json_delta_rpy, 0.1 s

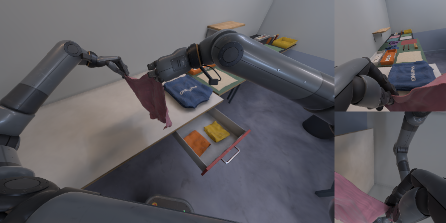R 485 106 1214, 56 64 -53, -74 67 3, 0, tips 12 44 122, 24 48 124, 6 54 128, -13 48 121. L 605 296 1124, 2 -50 -86, -92 34 -21, 0, tips 12 -48 123, 24 -50 125, 6 -58 127, -13 -48 121. Base. Head 9 49. Camera 128 12 1437, 65 10 -75, 15 -99 0

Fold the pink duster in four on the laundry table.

{"right": {"position": {"x": -1.2, "y": -4.0, "z": -5.9}, "rotation": {"roll": -0.3, "pitch": -1.3, "yaw": 0.5}}, "left": {"position": {"x": 2.8, "y": -3.5, "z": 2.9}, "rotation": {"roll": 1.8, "pitch": -1.0, "yaw": -2.2}}}
